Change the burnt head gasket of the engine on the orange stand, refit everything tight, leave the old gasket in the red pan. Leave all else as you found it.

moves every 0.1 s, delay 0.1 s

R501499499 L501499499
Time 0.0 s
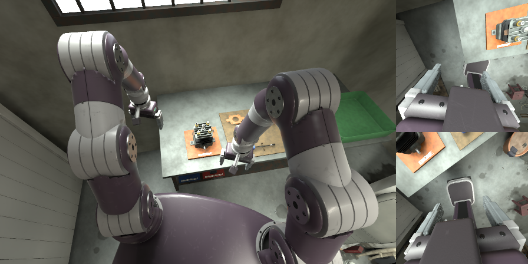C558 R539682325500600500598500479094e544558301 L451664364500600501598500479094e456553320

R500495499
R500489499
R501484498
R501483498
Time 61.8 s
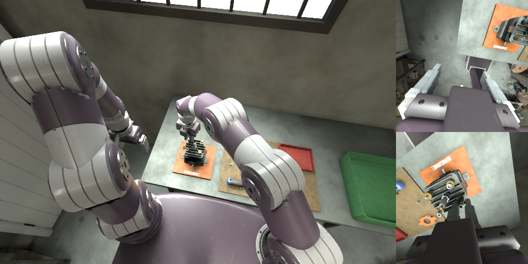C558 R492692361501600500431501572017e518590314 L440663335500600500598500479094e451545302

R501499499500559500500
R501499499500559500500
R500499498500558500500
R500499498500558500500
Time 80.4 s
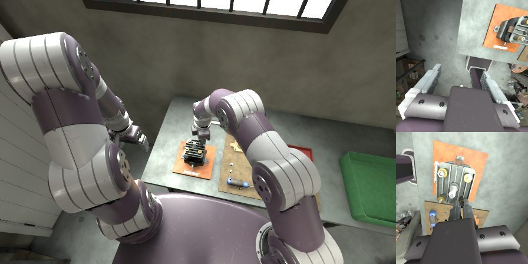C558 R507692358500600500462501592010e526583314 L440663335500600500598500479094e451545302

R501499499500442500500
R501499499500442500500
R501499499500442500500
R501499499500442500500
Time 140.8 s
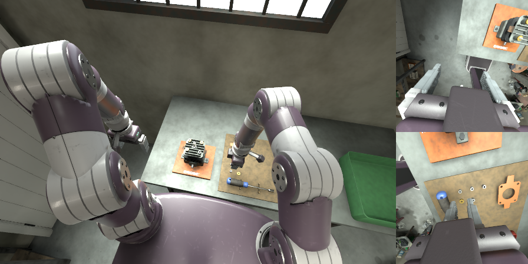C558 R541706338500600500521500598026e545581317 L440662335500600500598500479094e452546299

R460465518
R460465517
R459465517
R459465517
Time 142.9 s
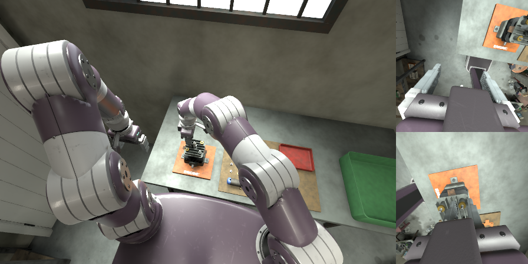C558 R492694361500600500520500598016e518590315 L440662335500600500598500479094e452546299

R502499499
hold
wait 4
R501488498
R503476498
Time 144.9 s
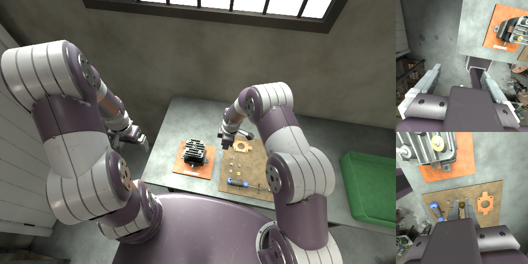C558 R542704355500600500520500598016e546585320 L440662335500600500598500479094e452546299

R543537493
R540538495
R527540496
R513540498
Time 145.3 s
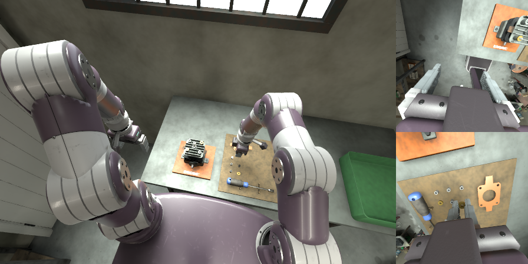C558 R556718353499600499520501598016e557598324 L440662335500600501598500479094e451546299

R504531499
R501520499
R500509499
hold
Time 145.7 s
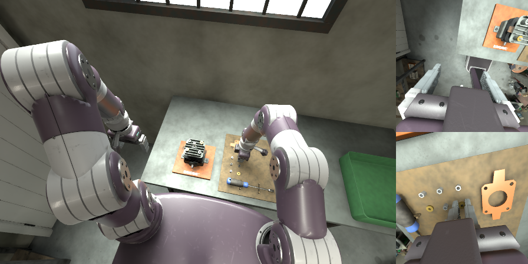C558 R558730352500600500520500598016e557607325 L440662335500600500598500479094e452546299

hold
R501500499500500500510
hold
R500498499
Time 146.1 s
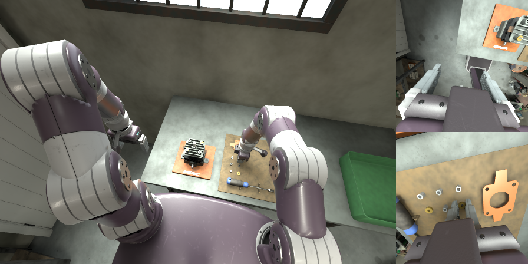C558 R558730352500600500520500598026e557608325 L440662335500600500598500479094e452546299

R500489499
R500479498
R497466498
R491457499
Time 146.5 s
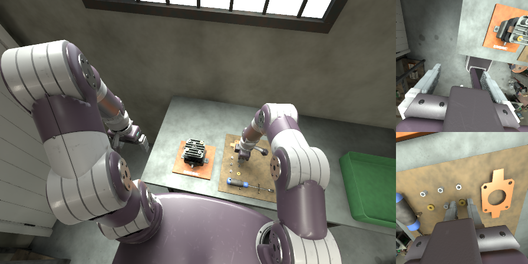C558 R558724352500600500520500598026e557599324 L440662335500600500598500479094e452546299

R480457501
R470461502
R465463502
R463463503
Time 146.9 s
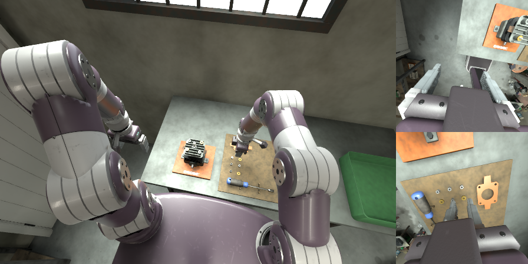C558 R548706353501600501520499598026e549585320 L440662335500600500598500479094e452546299

R463463503499501501500
R462465503
R459470503
R456476504
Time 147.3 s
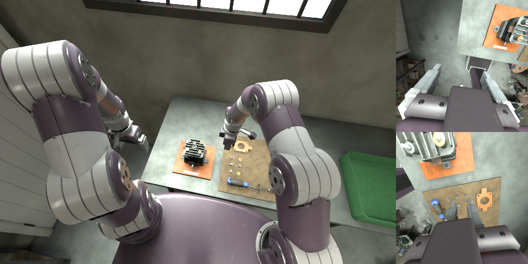C558 R532691355500600500521500598026e539575315 L440662335500600500598500479094e452546299

R452485504
R451494504
R460505504
R472514502
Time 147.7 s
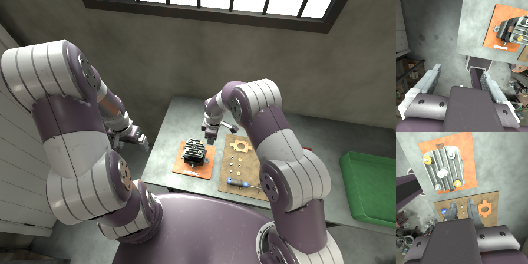C558 R512686357501600500521500598026e529578314 L440662335500600500598500479094e452546299

R485517500
R495516500
R500510499
hold
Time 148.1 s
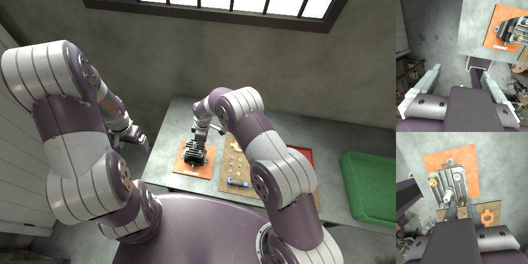C558 R507694358500600499521500598026e526583315 L440662335500600500598500479094e452546299

hold
hold
hold
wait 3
R501499499500500500474
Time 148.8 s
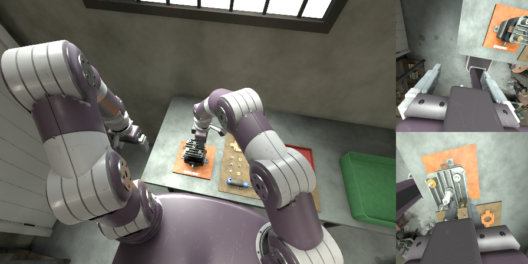C558 R507694358500600500521500598026e526583315 L440662335500600500598500479094e452546299

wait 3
R501499499
hold
hold
R501488499501500500500
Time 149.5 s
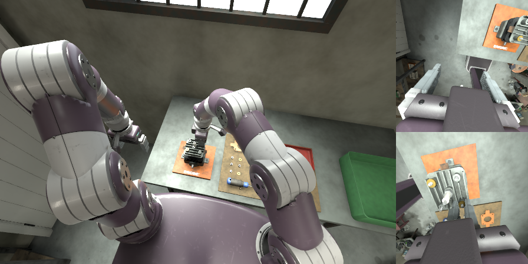C558 R507694358500600500521500598016e526583315 L440662335500600500598500479094e452546299

R504478498
R520479493
R538487487
R550498484
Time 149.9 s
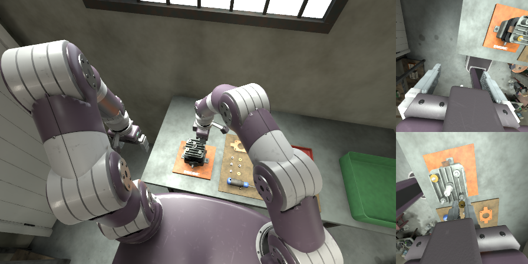C558 R513687356500600501521499598016e532575313 L440662335500600500598500479094e452546299

R553507484
R551518485
R548526485
R545531486
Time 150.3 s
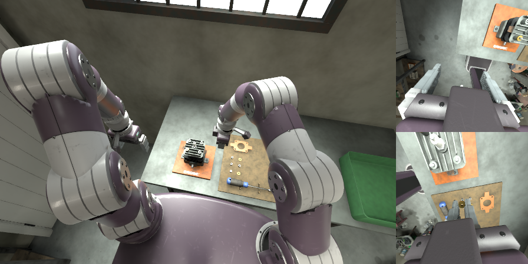C558 R534692350499600500521500598016e543575315 L440662335500600500598500479094e452546299

R545533486
R545534486
R545535486
R543535487e531527512 Le500500499
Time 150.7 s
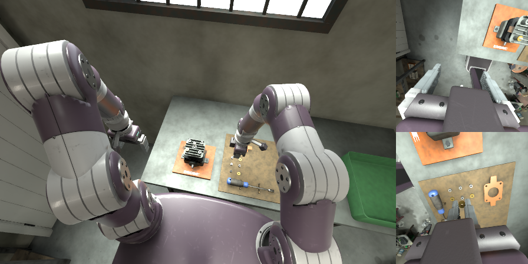C558 R552706345499600500521500598016e555584319 L440662335500600500598500479094e452546299

R539537488
R526539492
R513540495501499499500
R505531497
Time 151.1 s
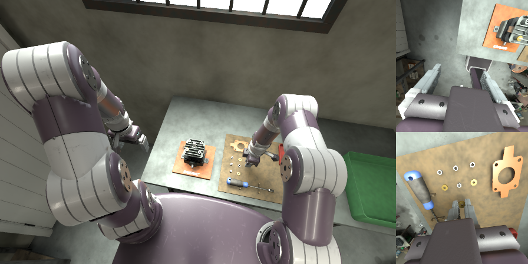C558 R566723341499600500521500598016e564599323 L439662335500600501598500479094e451547299

R501520499
R500509499
hold
hold
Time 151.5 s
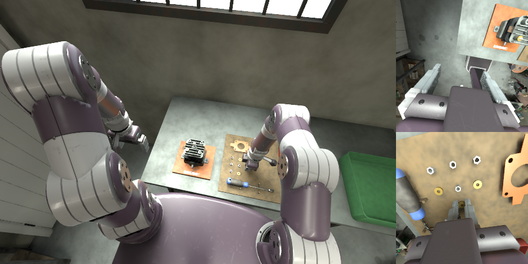C558 R566730341500600501520499598016e564604323 L440662335500600500598500479094e452547299

R500500499
R500500499500500500510
hold
hold
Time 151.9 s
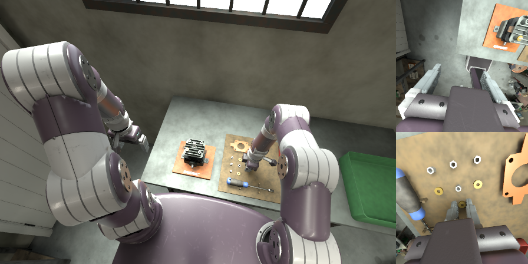C558 R566730340500600501520499598026e564604323 L440662335500600500598500479094e452547299

hold
R500497499
R501489499
R500478499499500500500
R494465500
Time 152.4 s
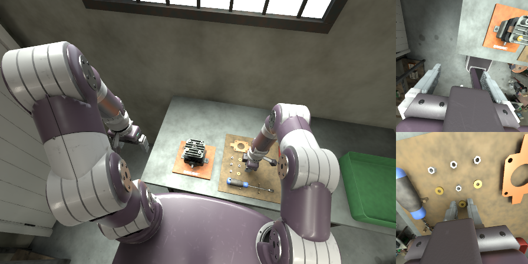C558 R566727340500600501520499598026e564600323 L440662335500600500598500479094e452547299

R486457500
R472460501
R460466503
R455470504
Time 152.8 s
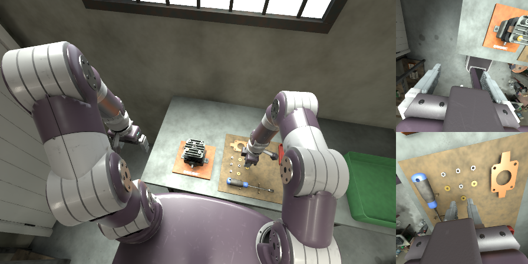C558 R558711341500600500520500598026e555585320 L440662335500600500598500479094e451547299

R454470504
R454470504
R454470503
R454470503
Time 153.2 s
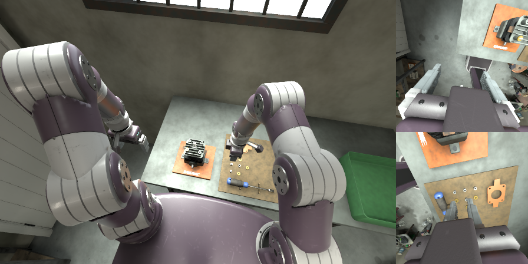C558 R539698344501600500520500598026e542575314 L440662335500600500598500479094e452547299

R454470503
R454471504
R454473504
R451478505
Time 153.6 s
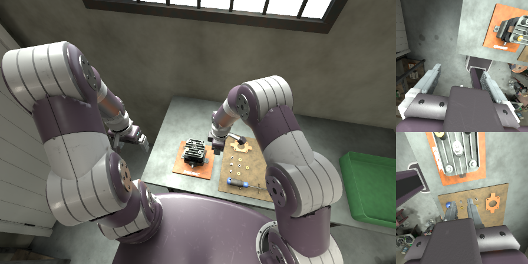C558 R519686346501600500520500598026e531569309 L440662335500600500598500479094e452547299

R448485505
R447493504
R450502504
R465518503
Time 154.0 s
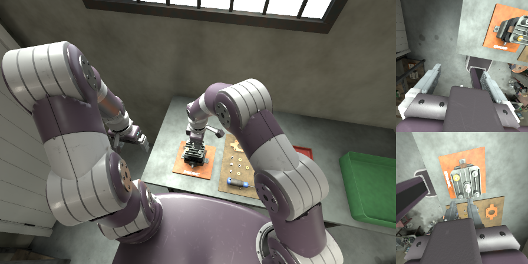C558 R497681348501600500520500598026e520573307 L440662335500600500598500479094e452547299

R483532501
R495531500
R499522499
R500511499
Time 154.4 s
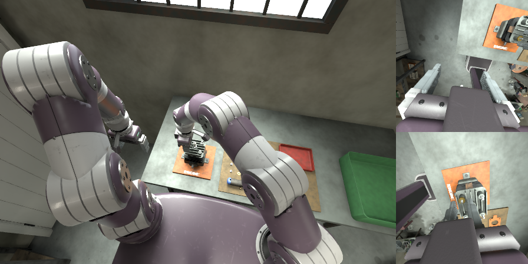C558 R490693349501600499520501598026e515583310 L440662335500600500598500479094e452546299

hold
R500500498
hold
R501500499500500500474
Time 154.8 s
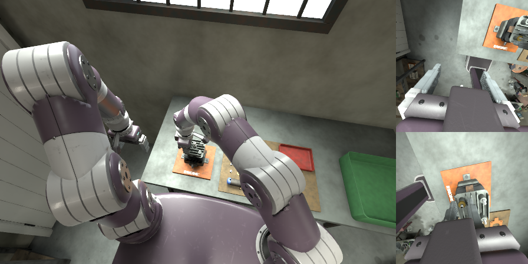C558 R490694349500600500520500598026e515584310 L440662335500600500598500479094e452547299

hold
hold
R501499498
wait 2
R501489499501500501500
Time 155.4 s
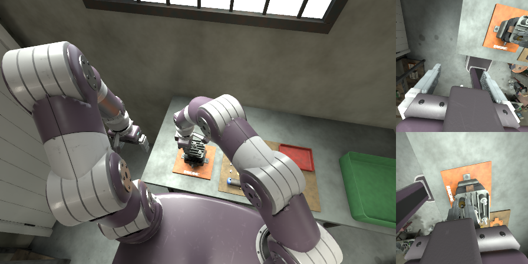C558 R490694349500600500520500598016e515584310 L440662335500600500598500479094e452547299

R503477498e502493497 Le498498505
R510467496
R521465493
R536477490
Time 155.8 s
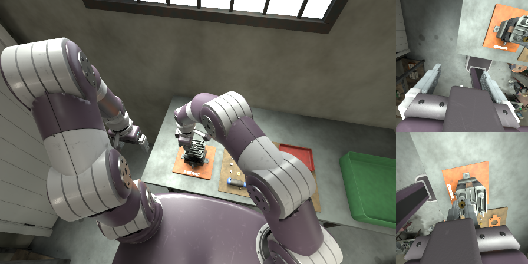C558 R492684348499600501520499598016e520574306 L440663335500600500598500479094e452546300

R548494488
R553508487
R552516487
R549522487
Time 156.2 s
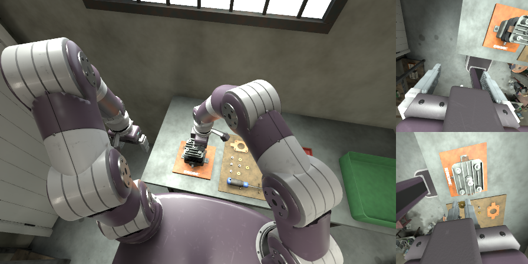C558 R512683344499600500520500598016e531569306 L440662335500600500598500479094e451546300

R546527488
R546530488
R545530488
R546530488
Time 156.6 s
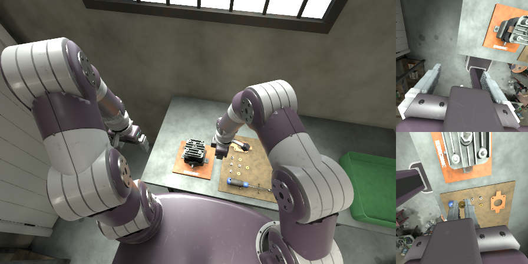C558 R531695339499600500520500598016e541574311 L440663335500600500598500479094e452546300

R546530488
R546530488
R545530488
R544532489
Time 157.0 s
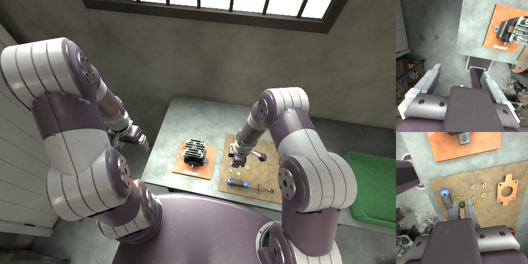C558 R550708334499600500520500598016e554584315 L440662335500600500598500479094e451546300

R540534490
R526537492e522533513 Le500500499
R512537495
R504530498
